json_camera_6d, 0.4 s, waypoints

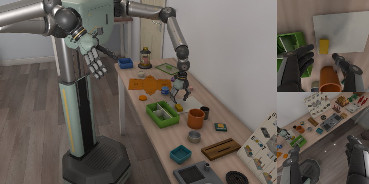R -122 -110 992, 65 72 25, -27 53 -80, 126, tips 0 -75 145, 23 74 147, 0 74 147, -23 74 147. L 257 45 1544, -2 86 50, 97 -10 21, 50, tips 0 35 145, 23 -32 147, 0 -33 147, -23 -32 147. Base. Camera 903, 1 -86 -51
{"right": {"position": [-0.122, -0.110, 0.992], "rotation": [0.705, -0.459, -0.541, -0.275, 0.527, -0.804], "gripper": 0.126, "thumb": [0.000, -0.075, 0.145], "index": [0.023, 0.074, 0.147], "middle": [0.000, 0.074, 0.147], "ring": [-0.023, 0.074, 0.147]}, "left": {"position": [0.257, 0.045, 1.544], "rotation": [-0.234, -0.494, 0.837, 0.972, -0.105, 0.210], "gripper": 0.050, "thumb": [0.000, 0.035, 0.145], "index": [0.023, -0.032, 0.147], "middle": [0.000, -0.033, 0.147], "ring": [-0.023, -0.032, 0.147]}, "base": [0.000, 0.000, 0.000]}

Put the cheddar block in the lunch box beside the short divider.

{"right": {"position": [-0.122, -0.110, 0.992], "rotation": [0.705, -0.458, -0.541, -0.275, 0.527, -0.804], "gripper": 0.126, "thumb": [0.000, -0.075, 0.145], "index": [0.023, 0.074, 0.147], "middle": [0.000, 0.074, 0.147], "ring": [-0.023, 0.074, 0.147]}, "left": {"position": [0.259, 0.087, 1.574], "rotation": [-0.260, -0.494, 0.830, 0.966, -0.118, 0.232], "gripper": 0.050, "thumb": [0.000, 0.035, 0.145], "index": [0.023, -0.033, 0.147], "middle": [0.000, -0.033, 0.147], "ring": [-0.023, -0.033, 0.147]}, "base": [0.000, 0.000, 0.000]}
